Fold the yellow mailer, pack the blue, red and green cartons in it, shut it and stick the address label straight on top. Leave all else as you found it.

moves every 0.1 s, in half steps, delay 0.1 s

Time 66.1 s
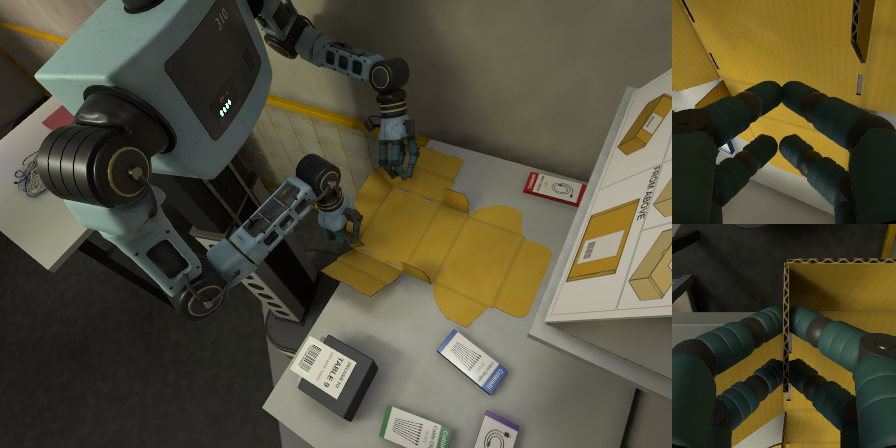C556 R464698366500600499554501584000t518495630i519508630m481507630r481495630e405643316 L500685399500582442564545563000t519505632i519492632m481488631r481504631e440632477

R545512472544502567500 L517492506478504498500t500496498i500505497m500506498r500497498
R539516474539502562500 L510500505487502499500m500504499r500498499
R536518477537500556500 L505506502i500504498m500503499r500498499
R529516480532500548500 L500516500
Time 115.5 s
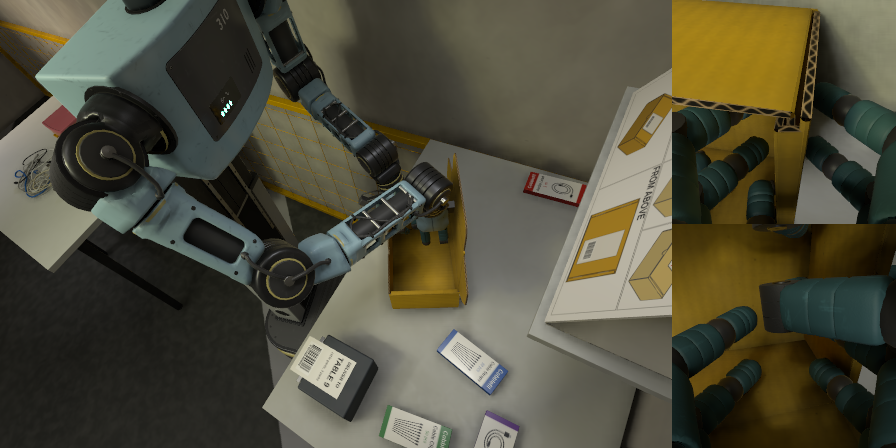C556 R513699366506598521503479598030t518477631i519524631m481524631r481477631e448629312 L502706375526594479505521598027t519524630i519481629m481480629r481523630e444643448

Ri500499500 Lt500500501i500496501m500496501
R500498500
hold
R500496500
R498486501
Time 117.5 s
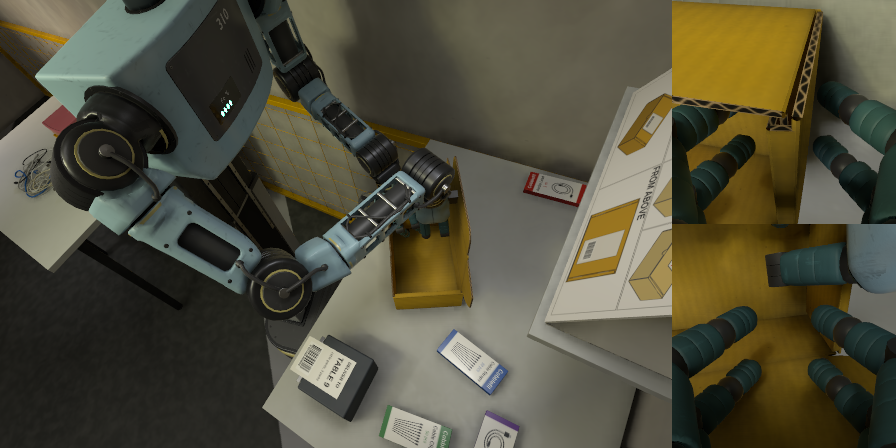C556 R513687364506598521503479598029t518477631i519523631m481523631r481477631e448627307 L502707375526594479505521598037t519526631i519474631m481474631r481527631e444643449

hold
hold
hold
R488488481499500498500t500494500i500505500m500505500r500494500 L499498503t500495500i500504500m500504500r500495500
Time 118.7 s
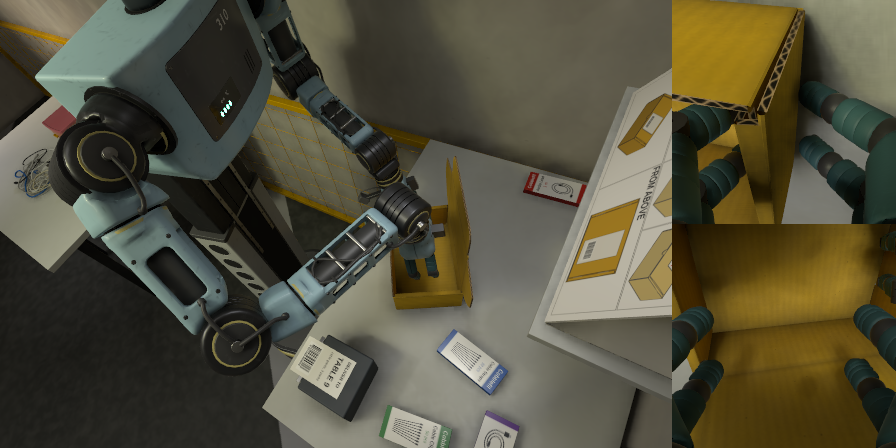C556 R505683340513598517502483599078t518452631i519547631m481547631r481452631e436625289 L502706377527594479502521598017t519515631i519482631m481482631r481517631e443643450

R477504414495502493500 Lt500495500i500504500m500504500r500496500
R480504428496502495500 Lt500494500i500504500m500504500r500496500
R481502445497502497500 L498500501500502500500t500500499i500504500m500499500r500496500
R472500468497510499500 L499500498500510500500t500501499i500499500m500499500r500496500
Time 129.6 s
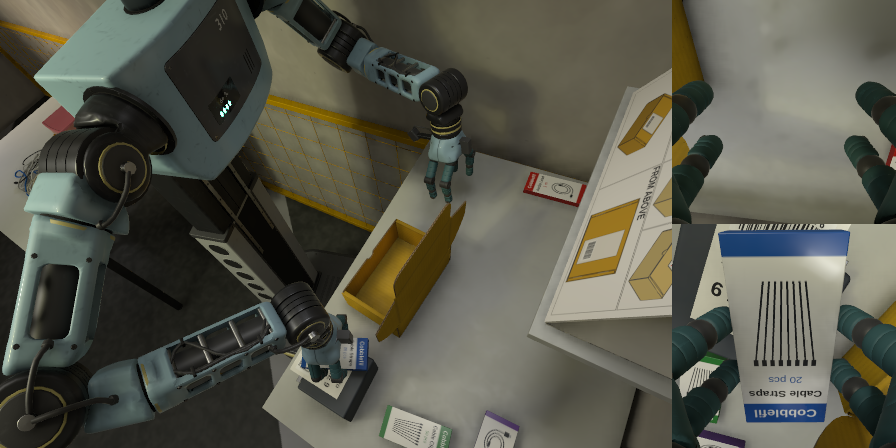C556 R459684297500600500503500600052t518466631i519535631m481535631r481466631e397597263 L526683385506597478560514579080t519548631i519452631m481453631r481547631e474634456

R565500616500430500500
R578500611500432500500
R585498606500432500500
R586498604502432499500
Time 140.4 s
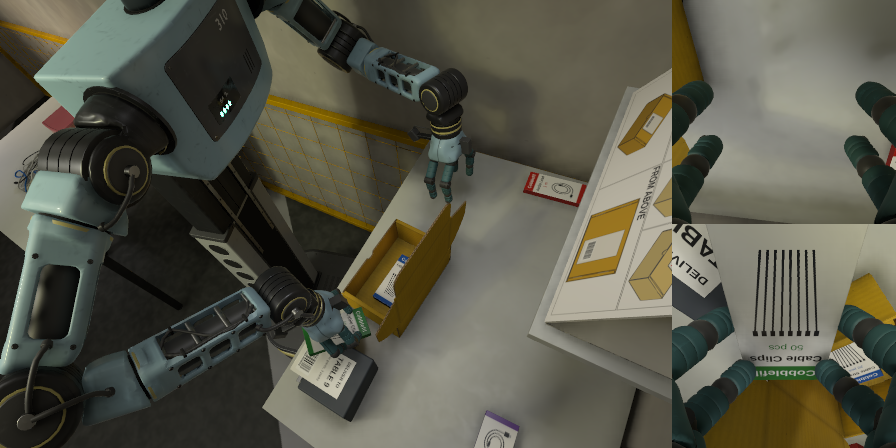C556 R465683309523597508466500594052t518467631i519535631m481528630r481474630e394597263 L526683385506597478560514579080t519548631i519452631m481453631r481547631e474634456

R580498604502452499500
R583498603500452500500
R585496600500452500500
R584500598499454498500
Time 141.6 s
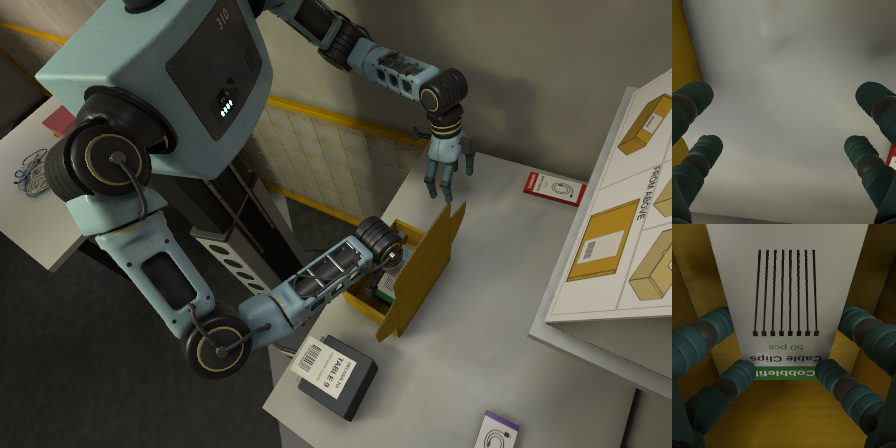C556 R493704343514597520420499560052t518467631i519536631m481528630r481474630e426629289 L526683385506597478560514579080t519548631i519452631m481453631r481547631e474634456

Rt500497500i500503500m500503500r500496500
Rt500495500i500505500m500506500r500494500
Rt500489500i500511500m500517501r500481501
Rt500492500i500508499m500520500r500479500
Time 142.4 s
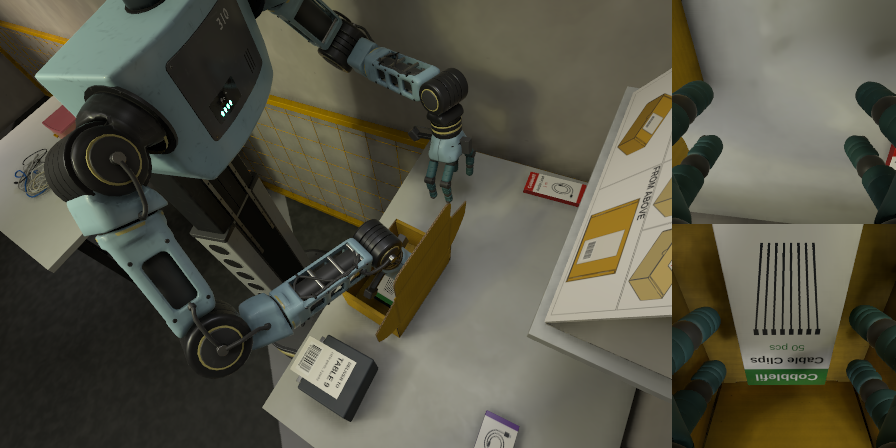C556 R493705343515597519421500561071t518456631i519544631m481548630r481455631e426630289 L526683385506597478560514579080t519548631i519452631m481453631r481547631e474634456

Rm500496500
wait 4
R497500499
hold
hold
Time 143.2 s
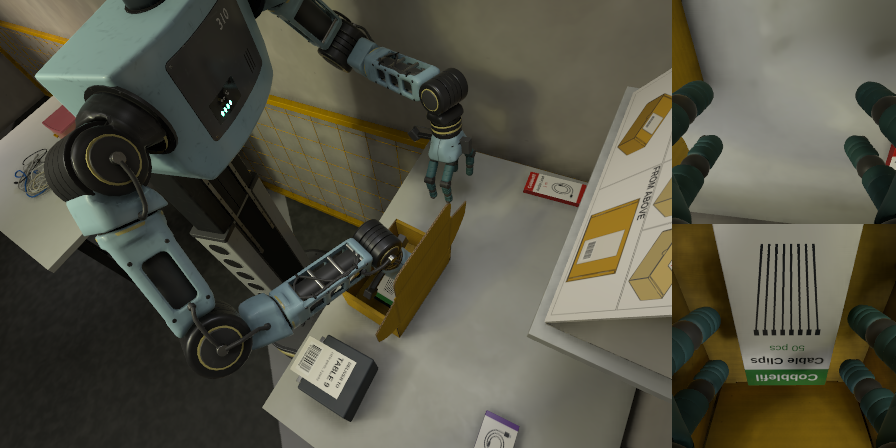C556 R493705343515597519421500561071t518456631i519544631m481544631r481456631e426630289 L526683385506597478560514579080t519548631i519452631m481453631r481547631e474634456

hold
R498470501
R497438499
R494406496
R486396486500506500500t500506500i500494500m500493500r500506500
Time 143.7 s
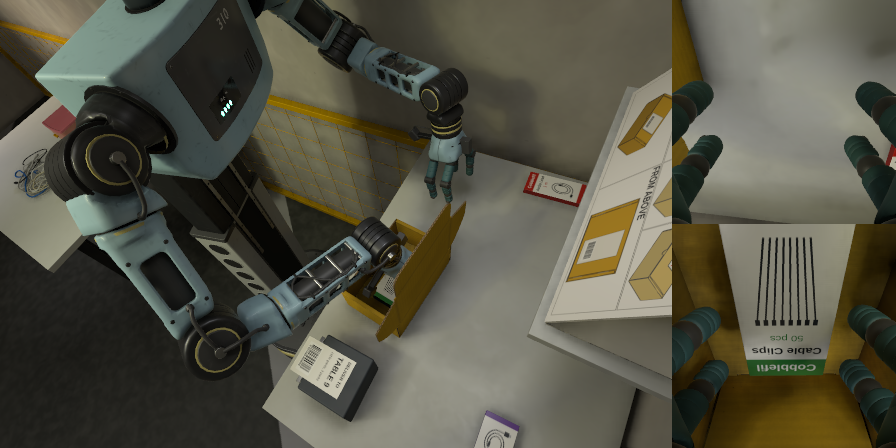C556 R493701343515597519421500561071t518456631i519544631m481544631r481456631e425629288 L526683385506597478560514579080t519548631i519452631m481453631r481547631e474634456

R465414465503532503500t500512500i500488500m500487500r500512500
R444444440506562504500t500512500i500488500m500487500r500512500
R424474421509584507500t500512500i500488500m500488500r500512500
R416488413509592507500t500501500i500498500m500498500r500502500
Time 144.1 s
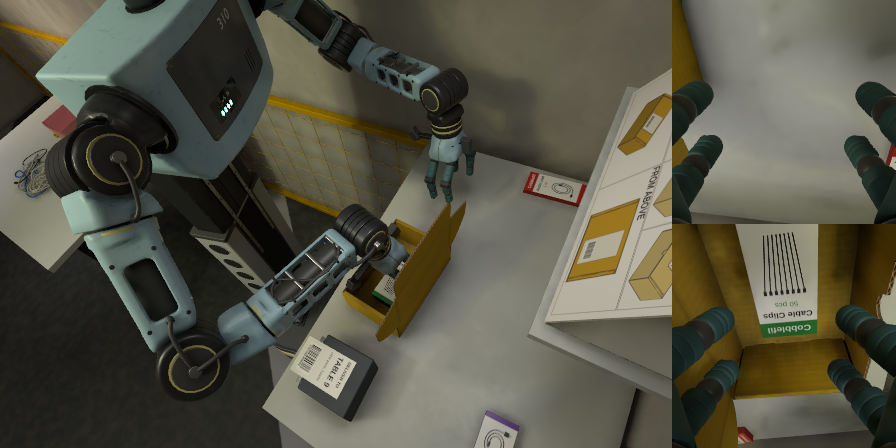C556 R488686338517597518431498573052t518466631i519535631m481534631r481465631e419624280 L526684385506597478560514579080t519548631i519452631m481453631r481547631e474634456

R413496410509592507500t500505499i500492499m500493499r500508499
R415498409507592508500t500504500i500495500m500496500r500505500
R415498409507592506500
R418496407507592506500t500501500m500498500
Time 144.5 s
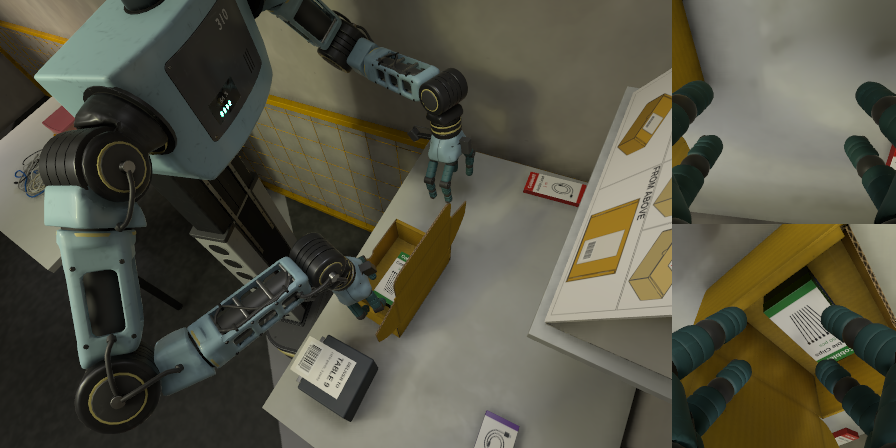C556 R474685322522597513480492598038t518473631i519527631m481527630r481472631e402614271 L526683385506597478560514579080t519548631i519452631m481453631r481547631e474634456

R427496402509592505500t500505499i500492499m500492499r500508499
R439496399509588507500t500502500i500497500m500498500r500503500
R455494408507578506500t500505499i500493498m500494499r500507498
R468494424504564505500t500498501i500503501m500503501r500497501
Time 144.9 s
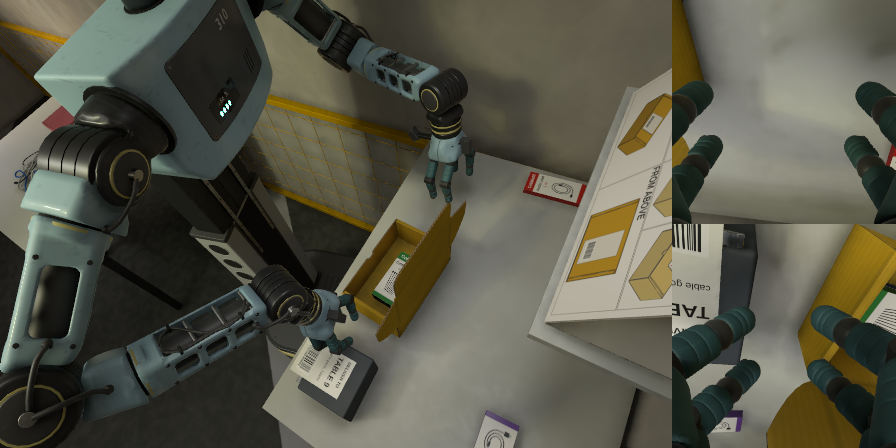C556 R461684305524597505534487593028t518477630i519522631m481522630r481478631e392596264 L526683385506597478560514579080t519548631i519452631m481453631r481547631e474634456

R482496453503540503500
R491498478r500496501
hold
Ri500501500
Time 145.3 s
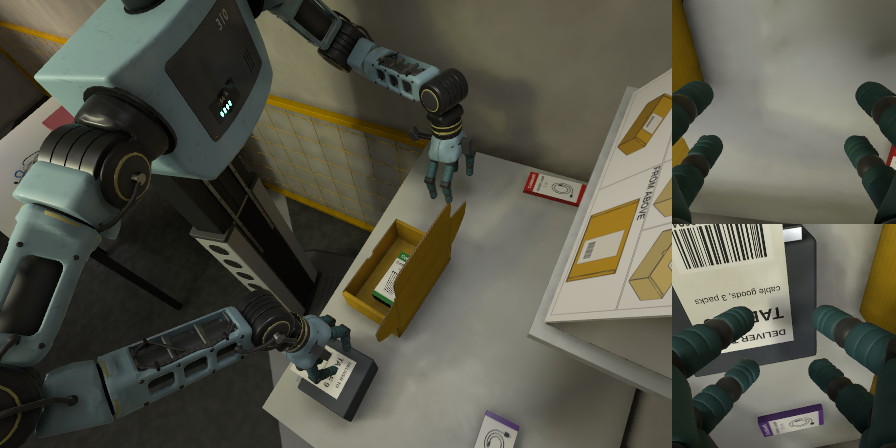C556 R457683294522597501560485579032t518476631i519524631m481524631r481476631e392586261 L526683385506597478560514579080t519548631i519452631m481453631r481547631e474634456

hold
hold
R504498509500498500500
R513498523501494497500e488534509
R525498537504492494500e478562520
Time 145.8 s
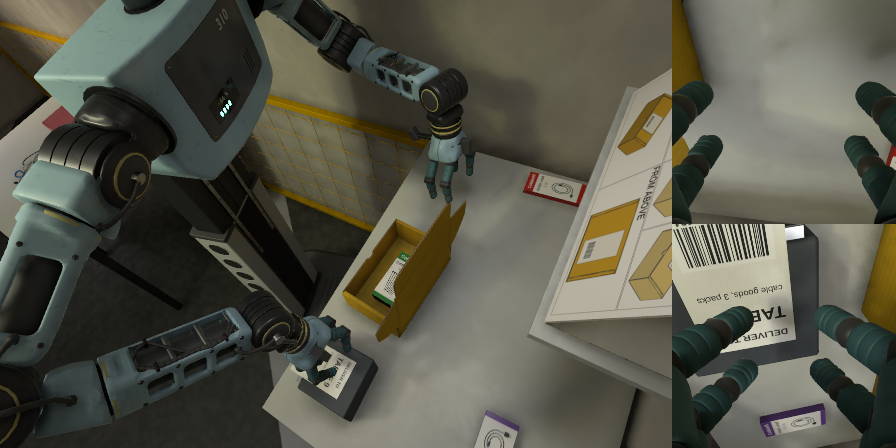C556 R457683294522598501560486579033t518475631i519525631m481524631r481475631e392586261 L526683385506597478560514579080t519548631i519452631m481453631r481547631e474634456

R529498540504490494500e460586535
R521496526504494494500e445592552
R504496500501500497500e429588567
R482500475496508501500e422572574
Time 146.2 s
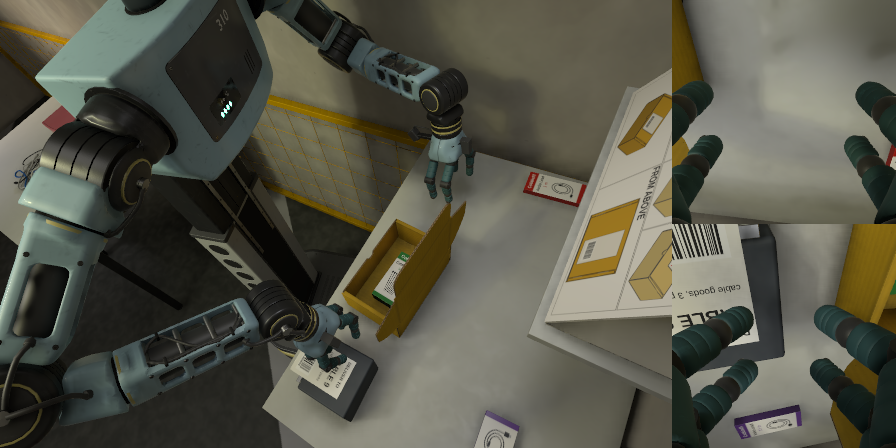C556 R462683300525597505555482582033t518475631i519525631m481525631r481475631e386598266 L526683385506597478560514579080t519548631i519452631m481453631r481547631e474634456

R466502462495510504500e428552569
R465502466494510507500e449532550
R477502481e474516527
R491500493e492506512
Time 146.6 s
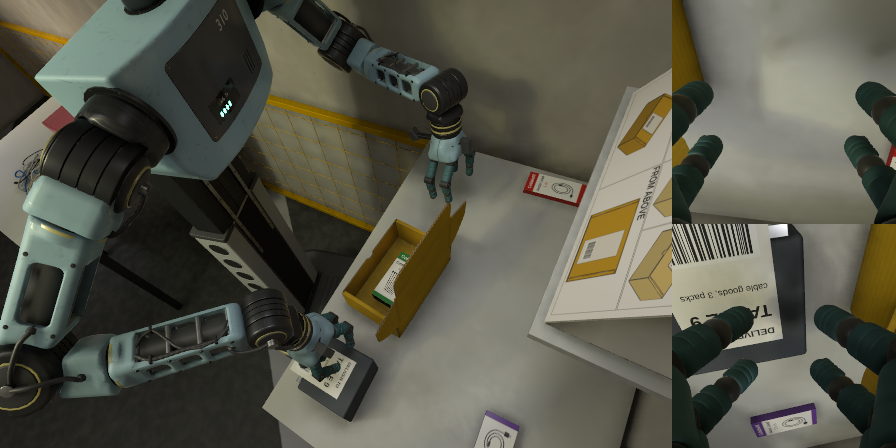C556 R458683295523597503559484579033t518475631i519525631m481525631r481475631e374608277 L526683385506597478560514579080t519548631i519452631m481453631r481547631e474635456

hold
hold
hold
hold
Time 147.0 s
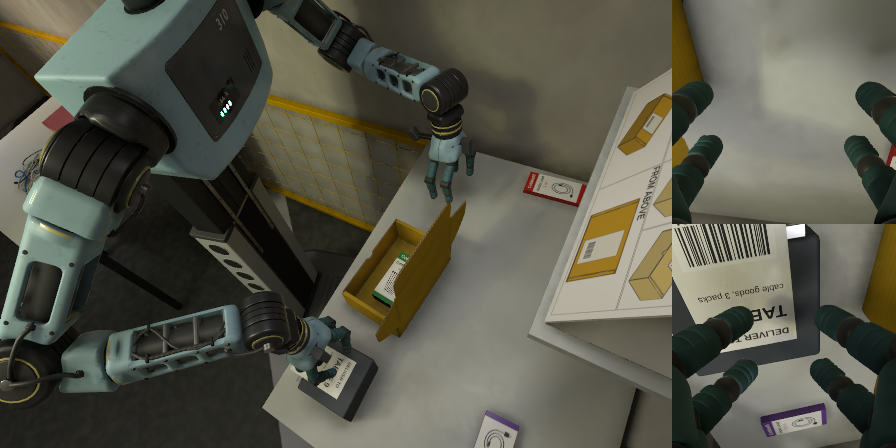C556 R457683294522598501560486579033t518475631i519525631m481525631r481475631e373609279 L526683385506597478560514579080t519548631i519452631m481453631r481547631e474634456

hold
hold
R500500504
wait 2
R498498501
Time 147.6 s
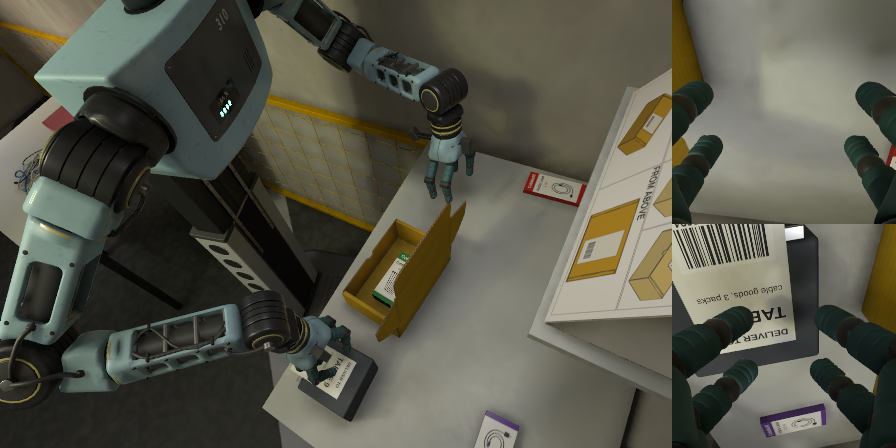C556 R457684294522598501560486579033t518475631i519525631m481525631r481475631e373609279 L526683385506597478560514579080t519548631i519452631m481453631r481547631e474634456

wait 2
R499498503 L499498503
Re499504498 Le501508497
R499496503e499510496 Le503516497
Re498516494 L498498501e506526498
Re495522493 Le508532499
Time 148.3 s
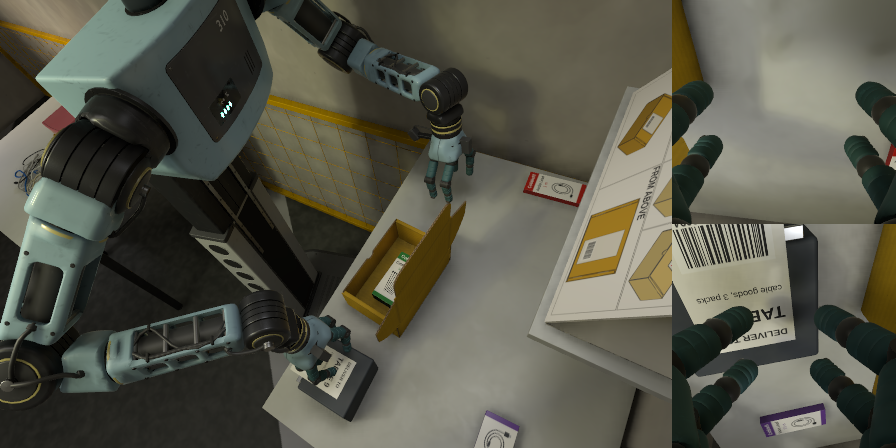C556 R457683294522598501560486579033t518475631i519525631m481525631r481475631e373609279 L526683385506597478560514579080t519548631i519452631m481453631r481547631e474635456

Re495526493 Le511536500
Re495530493 Le513540499
Re496534495 Le514542499
Re496536495 Le514542497
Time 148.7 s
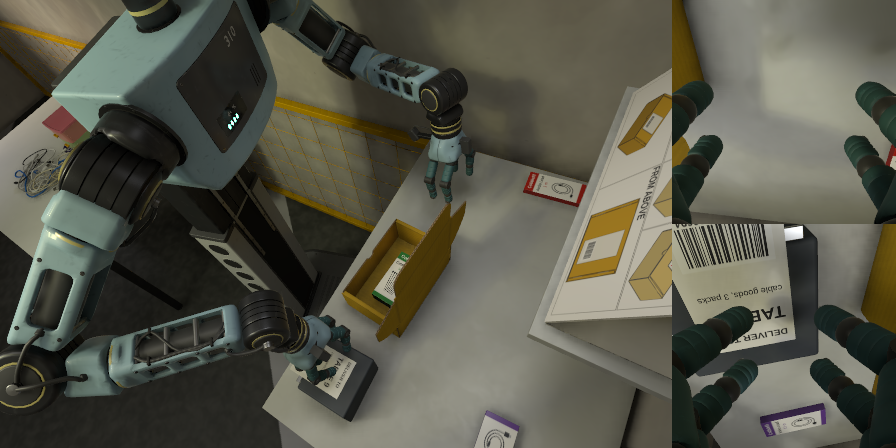C556 R457683294522597501560485579033t518475631i519525631m481525631r481475631e372614278 L526683385506597478560514579080t519548631i519452631m481453631r481547631e476641456

Re495536498 Le513538495
R498500501e497532499 Le511532496
R498502501e497526499 L498500501e509526496
Re499518498 Le507518497
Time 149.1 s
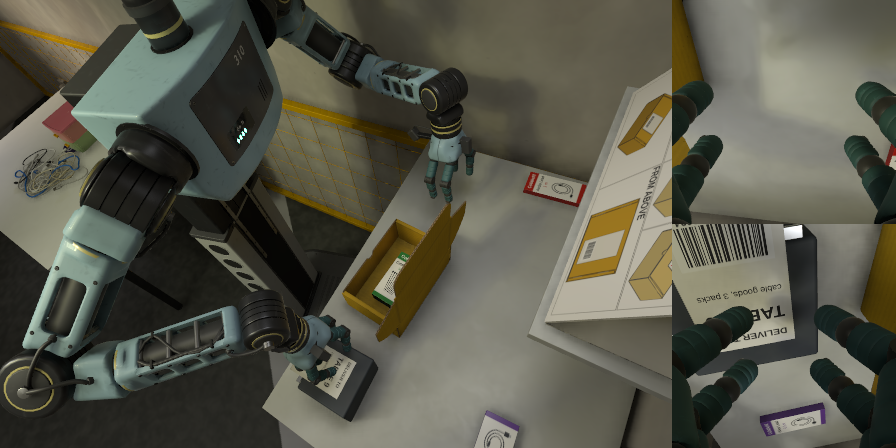C556 R457683294522598501560486579033t518475631i519525631m481525631r481475631e371620277 L526683385506597478560514579080t519548631i519452631m481453631r481547631e478648456

L499502503
hold
L499500503
hold
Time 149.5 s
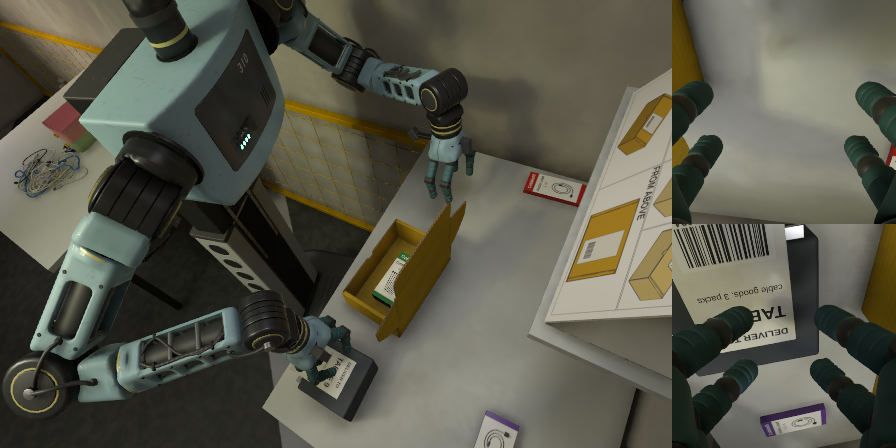C556 R457683294522598501560486579033t518475631i519525631m481525631r481475631e371622277 L526683385506597478560514579080t519548631i519452631m481453631r481547631e478651455

hold
Le494508490
Le481520473
Le465528456
L498500501e459530445
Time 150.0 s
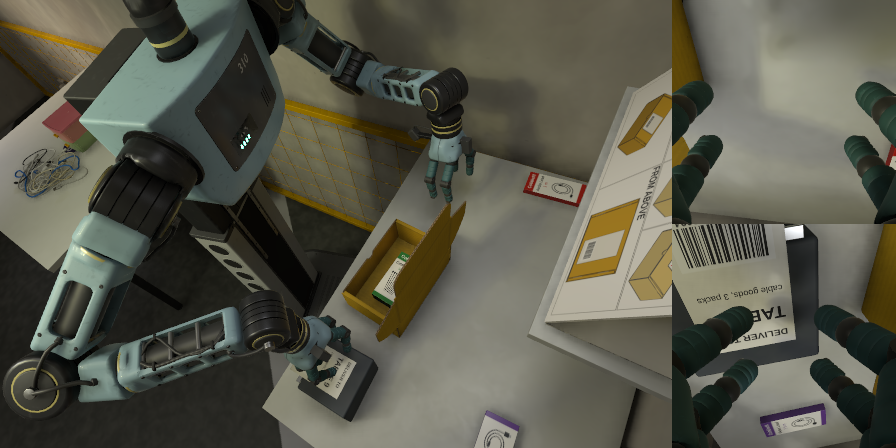C556 R457683294522598501560486579033t518475631i519525631m481525631r481475631e371622277 L526683385506597478560514579080t519548631i519452631m481453631r481547631e477652454

Le468522457
hold
hold
hold
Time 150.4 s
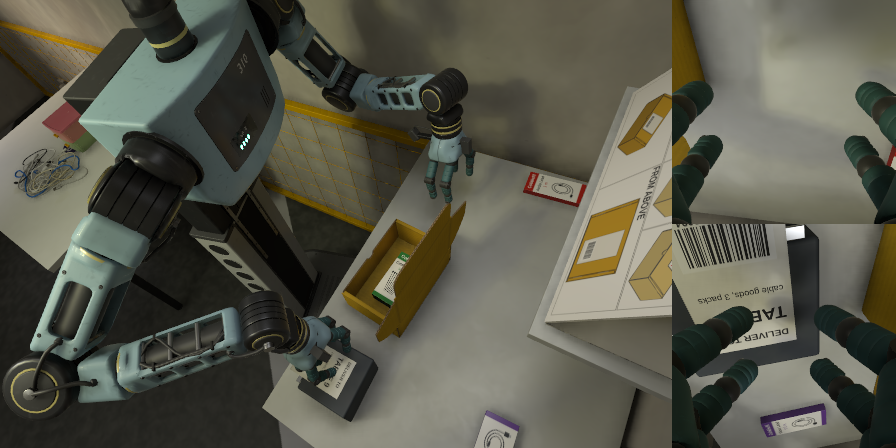C556 R457683294522598501560486579033t518475631i519525631m481525631r481475631e371622277 L526683384506597478560514579080t519548631i519452631m481453631r481547631e471656447

L532500505500498494500
L566502508497496486500
L603502511494492479500
L619502513492492475500
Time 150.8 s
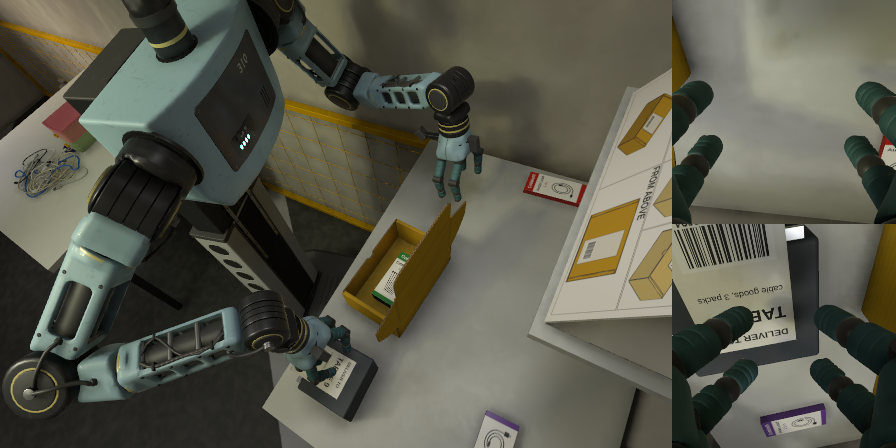C556 R457683294522598501560486579033t518475631i519525631m481525631r481475631e371622277 L533684385510597478560512579080t519548631i519452631m481453631r481547631e473655447

L630502513492490473500
L632502513491490471500e537478485
L632502513490490469500e537478479
L632502513492490469500
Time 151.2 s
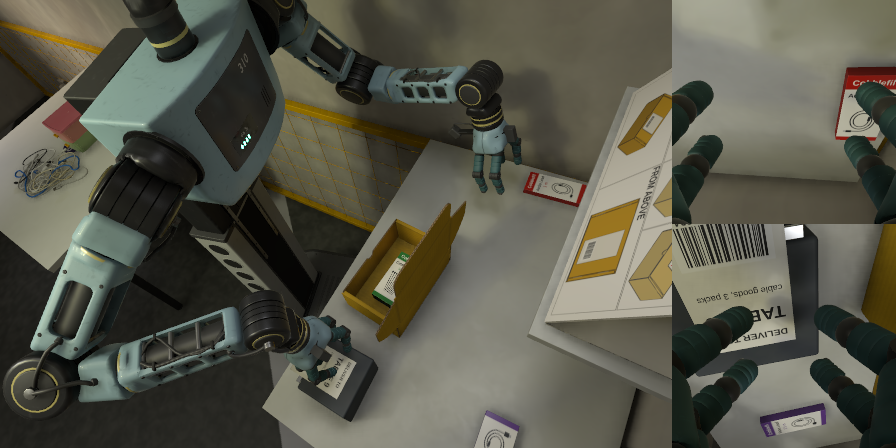C556 R457683294522598501560486579033t518475631i519525631m481525631r481475631e371622277 L556684387525593474557508582080t519548631i519452631m481453631r481547631e480651445

L632502513492490469500
L632504513493490471500
L623522512492490473500
L605542510492492475500
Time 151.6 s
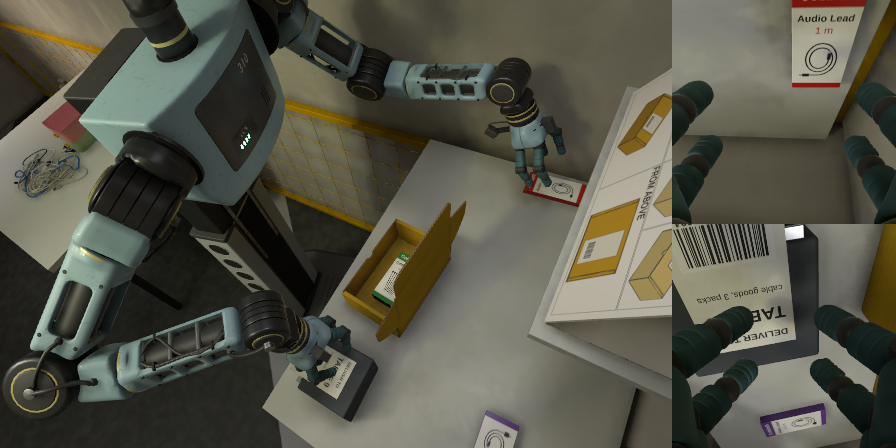C556 R457683294522598501560486579033t518475631i519525631m481525631r481475631e371622277 L579685388542586472553502585080t519548631i519452631m481453631r481547631e488646441

L568562508495494483500
L532568505
L508550503
L499526503
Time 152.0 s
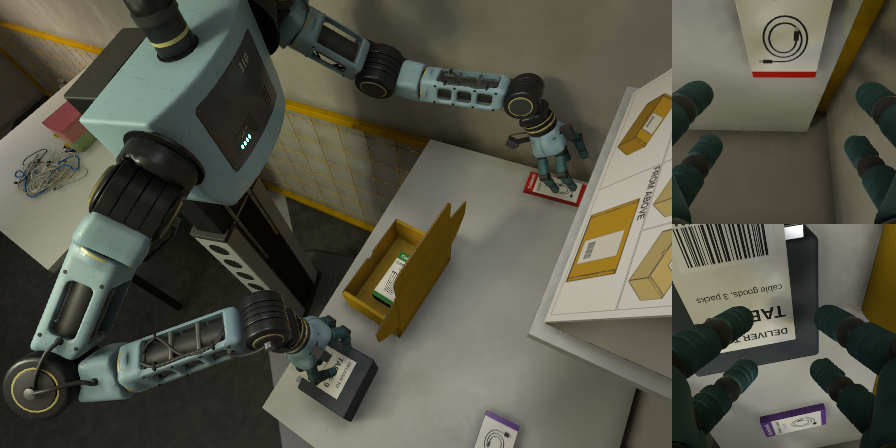C556 R457683294522598501560486579033t518475631i519525631m481525631r481475631e370622277 L591695389550582471551500586080t519548631i519452631m481453631r481547631e493641436

hold
L497502503
hold
L499504503
